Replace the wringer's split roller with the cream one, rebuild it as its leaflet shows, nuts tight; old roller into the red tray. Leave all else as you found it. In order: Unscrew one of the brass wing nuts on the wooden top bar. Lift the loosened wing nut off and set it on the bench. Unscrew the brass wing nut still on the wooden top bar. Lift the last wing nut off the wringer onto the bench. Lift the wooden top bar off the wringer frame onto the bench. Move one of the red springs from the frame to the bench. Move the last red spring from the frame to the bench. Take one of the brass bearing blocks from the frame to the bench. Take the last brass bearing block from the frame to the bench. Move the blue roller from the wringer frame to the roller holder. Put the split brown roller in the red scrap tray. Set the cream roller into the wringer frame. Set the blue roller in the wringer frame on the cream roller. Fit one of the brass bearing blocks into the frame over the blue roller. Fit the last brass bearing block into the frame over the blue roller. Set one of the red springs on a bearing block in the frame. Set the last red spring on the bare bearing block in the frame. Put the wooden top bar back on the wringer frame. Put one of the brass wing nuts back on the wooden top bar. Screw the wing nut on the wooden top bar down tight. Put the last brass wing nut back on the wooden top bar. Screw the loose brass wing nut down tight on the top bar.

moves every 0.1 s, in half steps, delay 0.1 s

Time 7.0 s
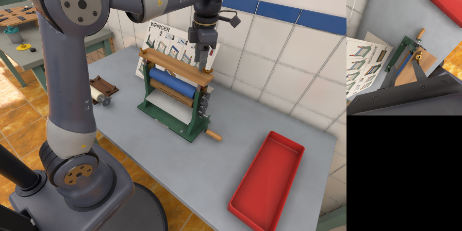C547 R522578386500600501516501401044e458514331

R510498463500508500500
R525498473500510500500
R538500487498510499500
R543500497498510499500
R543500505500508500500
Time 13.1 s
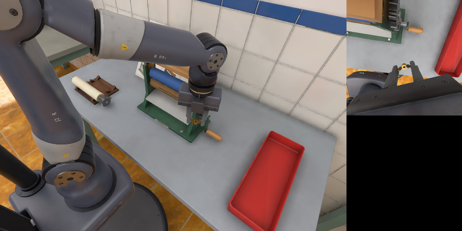C547 R518608343500600500597500477034e449510316

R496600488
R497592491
R497584493
R499574497
R500562500
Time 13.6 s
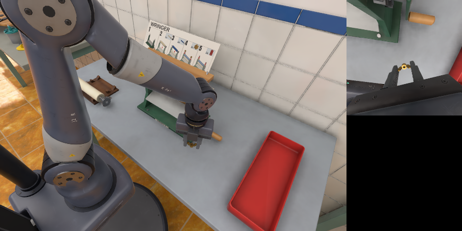C547 R517633340500600500597500477034e464514321

R498550499
R498540499
R500530500
R500518500
R500512500
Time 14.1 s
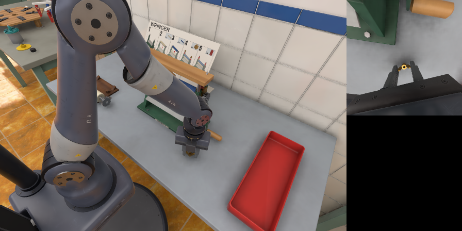C547 R517645340500600500597500477034e471518323

R500508500
hold
hold
R500500500
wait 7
R500500500500500500511
hold
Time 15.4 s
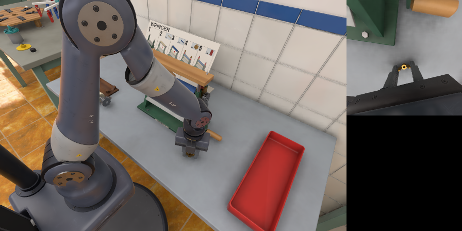C547 R517646340500600500597500477034e472518324

hold
hold
R498494499
R498480499
R500460500
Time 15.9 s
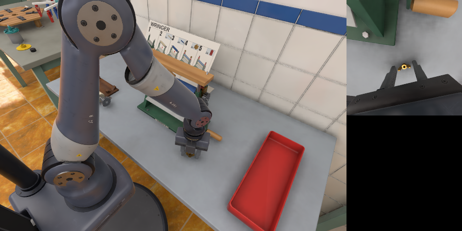C547 R517644340500600500597500477045e470517323

R500432500500504500500
R496408502500508500500
R493396507500508500500
R489394512500510500500
R485394519500512500500
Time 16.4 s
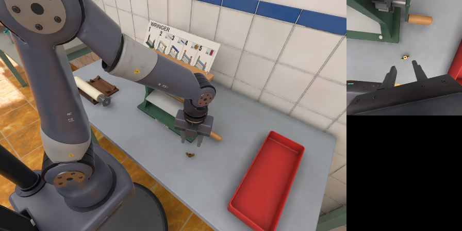C547 R516620342500600500595500470045e453511317

R480396525500512500500
R475400534502510501500
R469406539501510503500
R463410548499510502500
R458416556500510500500
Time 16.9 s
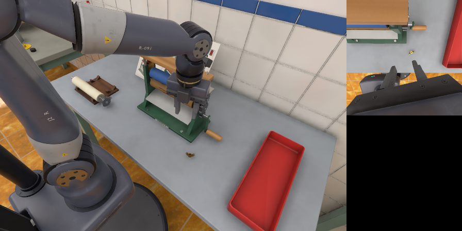C547 R508593352501600500592500461045e438509312

R452426564502512501500
R449434569501512503500
R445444574501510503500
R442450579502510501500
R440460582502512501500
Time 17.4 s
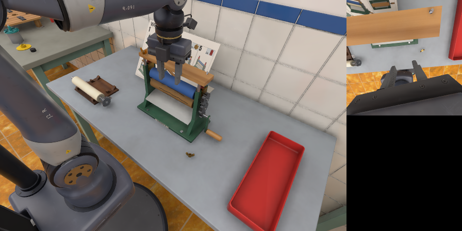C547 R494576371500600500588500452045e435509311

R439466584500512500500
R438474586500510500500
R434480588502510501500
R435486586502510501500
R438490586501510503500
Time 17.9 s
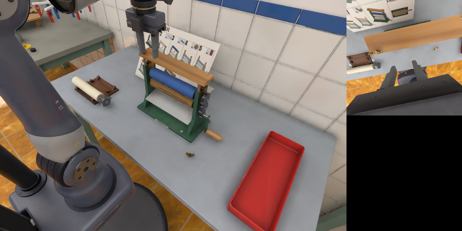C547 R476569393501600500582499443045e438509318

R441494581501510503500
R450500567502508501500
R465506549502506501500
R480512530502506501500
R491508513
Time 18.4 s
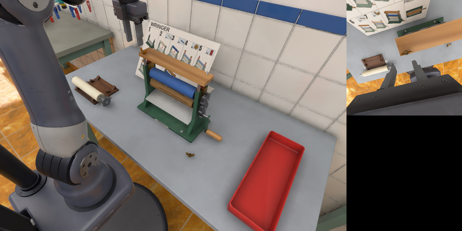C547 R465569409500600500577500437045e440511329

hold
hold
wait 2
R502500497
hold
hold
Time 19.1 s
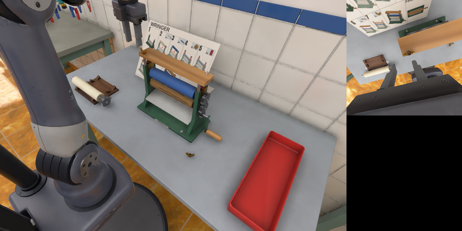C547 R464569410500600500577500437045e440511329

R501502498
R501516498
R504532498500498500500
R504540498
R504536498
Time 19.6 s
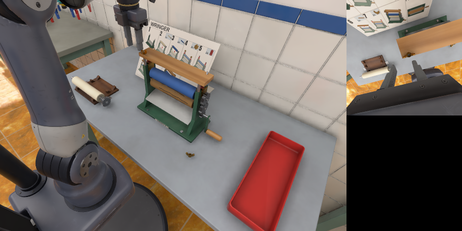C547 R465575410500600500578500437045e440511329

R516524501500504500500
R529508507500508500500
R534500518500508500500
R531498526500508500500
R523500534501508498500
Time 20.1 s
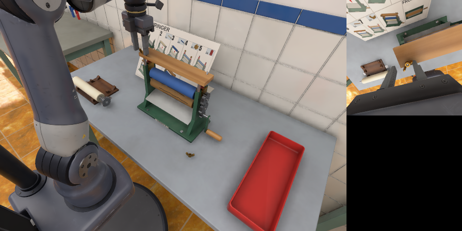C547 R471578413500600500574500433045e443512334

R510500536501510498500
R492498533502510501500
R477498528502508501500
R468498512500508500500
R466498494500508500500
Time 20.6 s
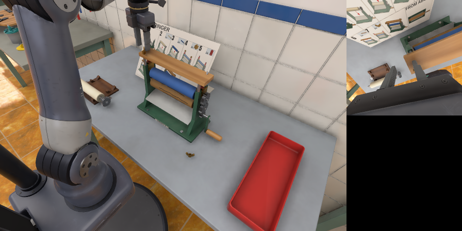C547 R469579421500600500568500427045e444514341

R466498479502508501500
R470498473502510501500
R483498467500510500500
R500498464500510500500
R516498465500510500500
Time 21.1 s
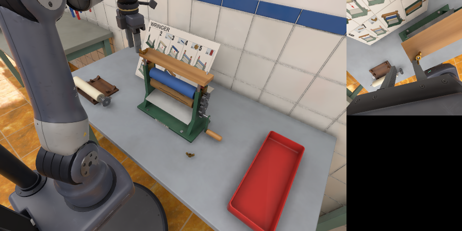C547 R463578414500600501561500421044e440512333

R528498473500508500500
R537500488500508500500
R540500508500510500500
R540500520498510499500
R537500525498508499500
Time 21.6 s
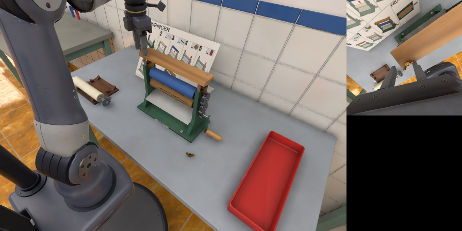C547 R472578413500600500554500416045e443512334

R518500531500508500500
R498498535500508500500
R483498529501508498500
R473498523503510499500
R467498507502510501500
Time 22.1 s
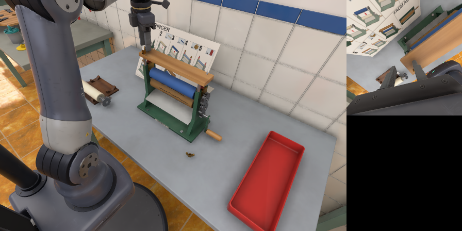C547 R471578421500600500547500412045e444515341

R466498489500508500500
R467498478500508500500
R472498474502510501500
R490498469502510501500
R506498463500508500500
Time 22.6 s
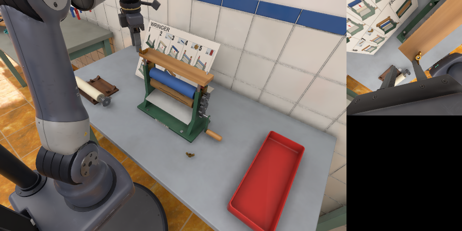C547 R464578417500600501539501408044e441512335

R521498468499508502500
R533498479499510502500
R541500493498510499500
R544500506498508499500
R538498518500508500500
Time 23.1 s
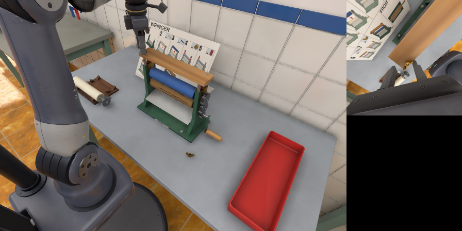C547 R472578413500600500532500405045e443512335

R528500526500510500500
R512500532501510498500
R497500534501508498500
R479498527500508500500
R468498515500508500500
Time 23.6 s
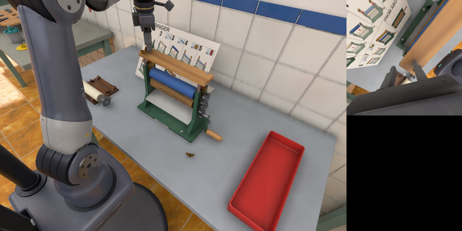C547 R474578421500600500523500403045e446515342

R463498502502508501500
R462498492502508501500
R468498479500510500500
R481498468500510500500
R498498463500510500500
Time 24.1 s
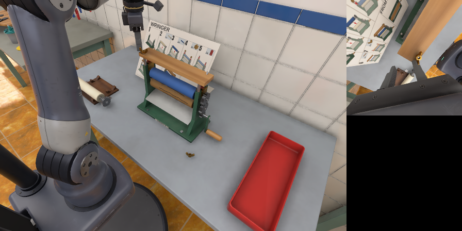C547 R466578418500600500515500401044e442513337

R511498462500508500500
R526498472500508500500
R539498485500510500500
R544500498500510500500
R543500505500508500500
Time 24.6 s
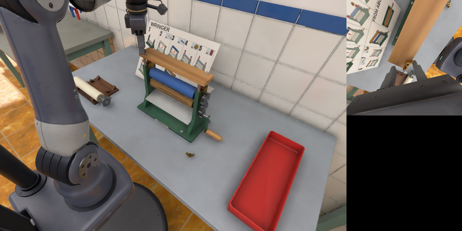C547 R473578413500600501507501400045e443512334

R532498517500508500500
R517498528500508500500
R504500534500510500500
R492500533500510500500
R477498523500508500500
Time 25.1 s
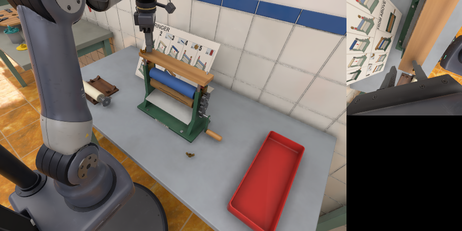C547 R477578420500600500498500400045e446515342

R466498508500508500500
R461498498503510499500
R462498492503510499500
R474498478500508500500
R487498465499508502500
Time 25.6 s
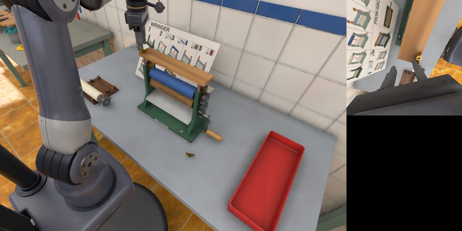C547 R468578420501600500490500400044e443514339

R504498462499510502500
R515498464500510500500
R512498467
R503498471
R501500481
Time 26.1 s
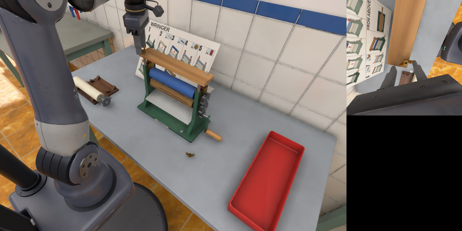C547 R469578412500600500484500401045e442512332

R506498492
R514498497
R517500500
R513500499
hold
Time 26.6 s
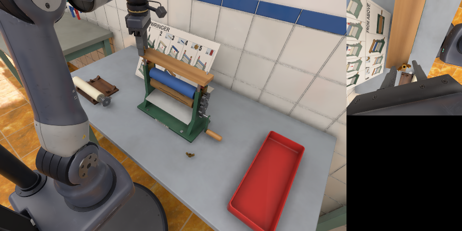C547 R472578411500600500484500401045e442512332

hold
hold
R499500497500500500460
R499500497500500500460
R501498498500500500462
hold
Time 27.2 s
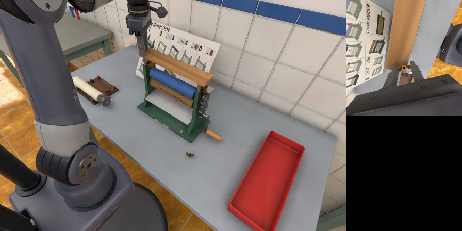C547 R472578411500600500484500401034e442512332

R501498498500478500500
R501498498500440500500
R499496497500412500500
R499496497500404500500
R499494497500402500500
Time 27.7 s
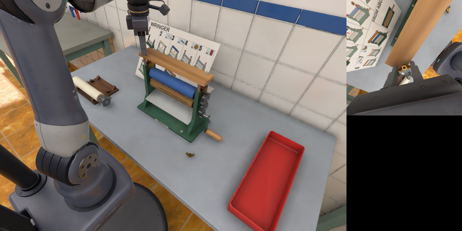C547 R472578411500600500532500405034e442512332

R501494496500402500500
R501494496498402499500
R501492496498402499500
R501496498500424500500
R501498498500462500500
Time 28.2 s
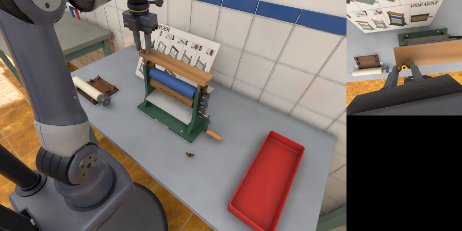C547 R472577410500600500594500467034e442512332

hold
hold
R499488497
R499476497
R499468497
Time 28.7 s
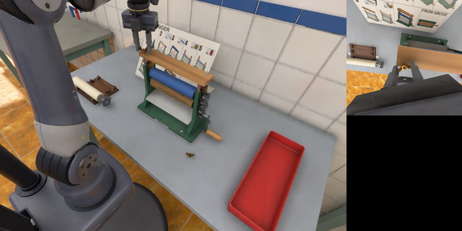C547 R472575410500600500597500476034e442512331

R495468497
R475482490
R455502482
R437524475
R429542474
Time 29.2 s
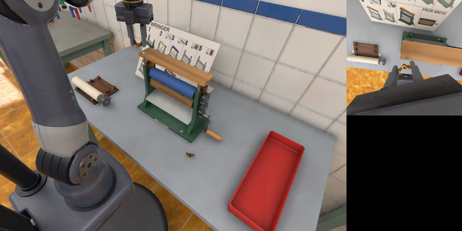C547 R465572408500600500597500476034e439510326

R432562476
R441580477
R455592482
R464598485
R473602489
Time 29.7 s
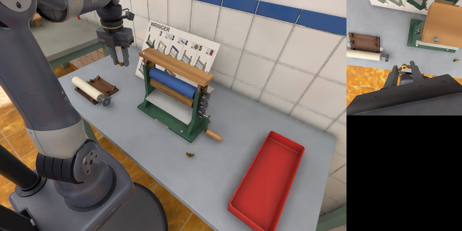C547 R449593402501600500597499476034e436510323

R480602491
R484604494
R489604495
R492600497
R495592497
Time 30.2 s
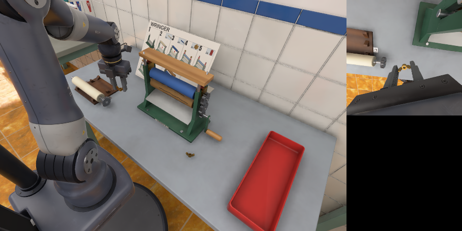C547 R444622400500600500597500476034e437512335

R498582496
R501570498
R500556500
R501544498
R499532497
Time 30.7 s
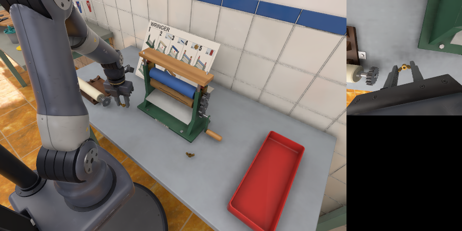C547 R443642400500600500597500476034e438517349

R501522498
R500514500
R501510498
hold
hold
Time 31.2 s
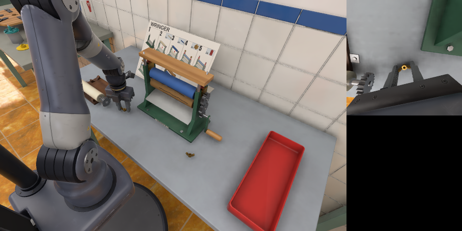C547 R444646400500600500597500476034e439519352

R501500498
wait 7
R501498498500500500540
hold
hold
hold
R500500500
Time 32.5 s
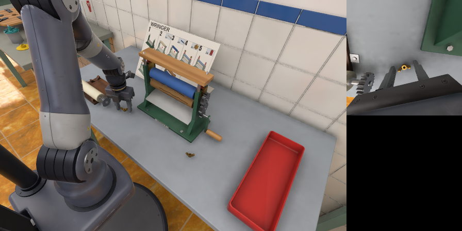C547 R444646400500600500597500476058e439519351

hold
hold
R501488498
R501470498
R501444498500494500500
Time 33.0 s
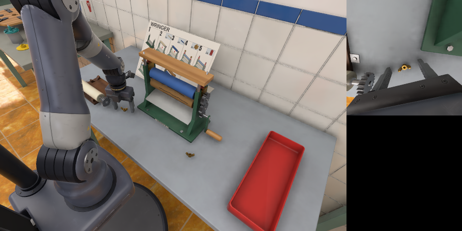C547 R444645401500600500597500476074e438518349

R501418498500482500500
R504402498500474500500
R507394497500470500500
R509392497500470500500
R512392496500468500500
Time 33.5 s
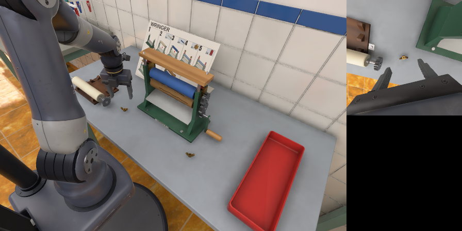C547 R444620400500600501600500496074e436511331

R517394497498468499500
R521396497498468499500
R529396496499468502500
R538400494499468502500
R548408494498468499500
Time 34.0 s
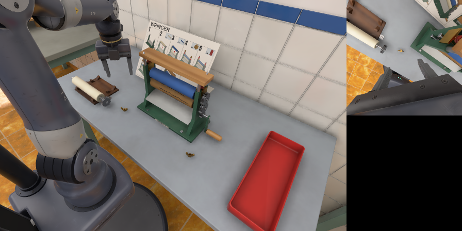C547 R450591399499600501597500526074e436509319

R559418494498470499500
R570436492500472500500
R580458491500472500500
R592476489498472499500
R600492488499470497500
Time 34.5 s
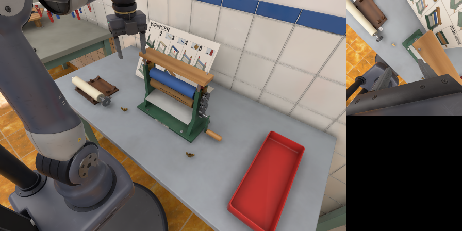C547 R469573398499600500585501552074e438509320

R605502486499468497500
R607508488498468499500
R596512490500472500500
R576518491501478498500
R549524495501486498500
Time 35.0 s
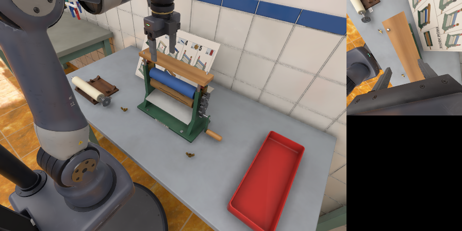C547 R495575395499600500568500574074e447511327

R524530497499492497500
R506530499
R498526499
R501516498500500500500
R501506498
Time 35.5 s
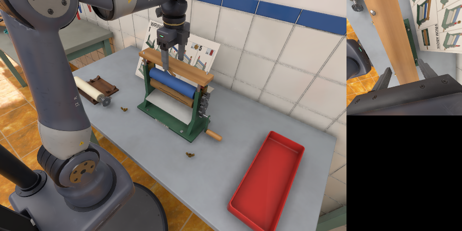C547 R500582394500600500563500577074e449512329

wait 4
R498500499500500500460
R499500497500500500460
R501498498500500500460
hold
hold
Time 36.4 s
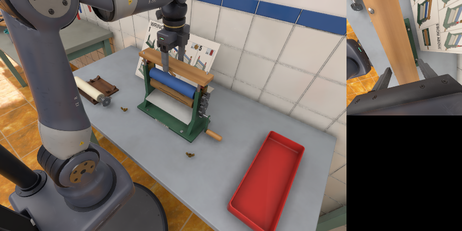C547 R500582394500600500563500577070e449512329

R498500499500500500460
R498500499500500500460
R499500497500500500490
R501498498500500500490
R501488498502500501490
R500476500
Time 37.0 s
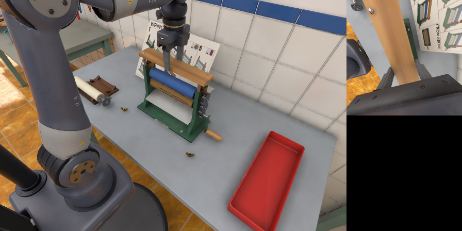C547 R500582394500600500563500577058e449512329

R499460497
R498452496
R496454492
R488466485
R475484466
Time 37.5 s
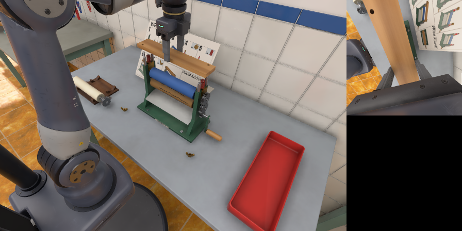C547 R499572394500600501563500577058e447511326

R458500448
R446516433
R439528425
R441542427
R445554432
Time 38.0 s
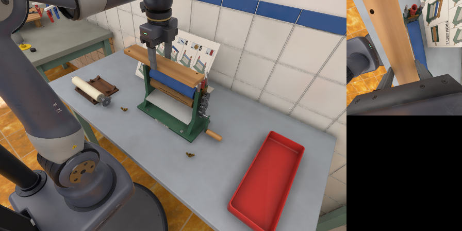C547 R486576377500600501563499577058e433509309

R451566440
R460576449
R466586458
R473590465
R477594473
